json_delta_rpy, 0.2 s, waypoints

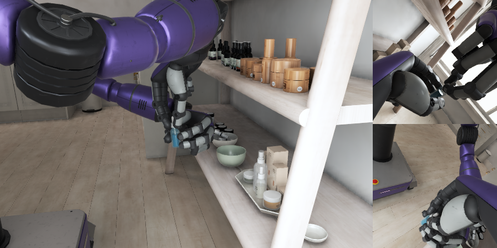R 684 -76 217, 5 -9 -99, -52 85 -11, 8, tips 27 71 217, 41 103 219, 11 108 218, -18 75 98, -39 73 89. L 691 -70 157, -61 -79 -10, -79 61 -2, 23, tips 26 -56 218, 41 -104 219, 12 -107 219, -18 -75 98, -39 -73 89. Camera 566 -1000 487, 16 94 -29, 98 -17 -3

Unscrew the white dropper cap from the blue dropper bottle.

{"right": {"position": {"x": -0.9, "y": 2.7, "z": 5.3}, "rotation": {"roll": 0.2, "pitch": 0.1, "yaw": -0.3}, "grip": 0.00, "thumb": {"thumb_x": 1.4, "thumb_y": 17.2, "thumb_z": -5.6}, "index": {"index_x": -1.3, "index_y": -6.9, "index_z": -2.3}, "middle": {"middle_x": 0.0, "middle_y": -6.8, "middle_z": -2.7}, "ring": {"ring_x": -0.3, "ring_y": 0.6, "ring_z": -0.5}, "little": {"little_x": 1.2, "little_y": -0.1, "little_z": 0.7}}, "left": {"position": {"x": -0.8, "y": -0.7, "z": -4.7}, "rotation": {"roll": 0.5, "pitch": 0.6, "yaw": 0.2}, "grip": 0.05, "thumb": {"thumb_x": 2.9, "thumb_y": -22.5, "thumb_z": -6.2}, "index": {"index_x": -1.3, "index_y": 6.6, "index_z": -2.0}, "middle": {"middle_x": -1.4, "middle_y": 9.2, "middle_z": -3.6}, "ring": {"ring_x": 0.4, "ring_y": 0.1, "ring_z": -0.2}, "little": {"little_x": 1.1, "little_y": 0.7, "little_z": 0.2}}}
